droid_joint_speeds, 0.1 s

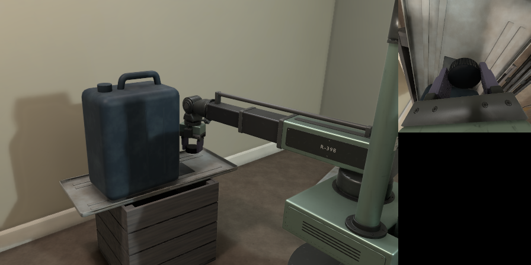R joints -7 140 140 0 -90 -108, 725 78 456, 0 0 -100, -91 -41 0, 56. Torso joints 169. Camera -337 917 1006, 73 -60 -34, -63 -78 2

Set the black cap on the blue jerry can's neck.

[0.00, 0.000, 0.000, 0.00, 0.00, 0.00, 0.49, 0.100]
